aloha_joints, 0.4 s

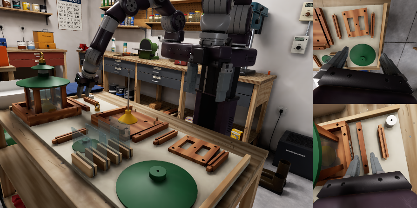R joints 1 51 49 52 -56 34 -55, 516 -304 889, 10 -47 -88, -98 -21 0, 33. L joints 26 15 39 96 0 30 -26, 383 346 1047, 0 0 -100, 0 100 0, 94. Torso joints 847. Base. Camera 810 690 1175, -58 -76 -31, -80 59 7
[0.453, 0.267, 0.678, 1.672, 0.001, 0.524, -0.454, 1.00, 0.026, 0.891, 0.857, 0.902, -0.979, 0.596, -0.952, 0.35, 0.847, 0.000, 0.000, 0.000]

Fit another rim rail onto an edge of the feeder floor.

[0.454, 0.267, 0.678, 1.673, 0.001, 0.525, -0.454, 1.00, 0.058, 1.021, 0.825, 0.792, -1.053, 0.608, -0.929, 0.35, 0.847, 0.000, 0.000, 0.000]
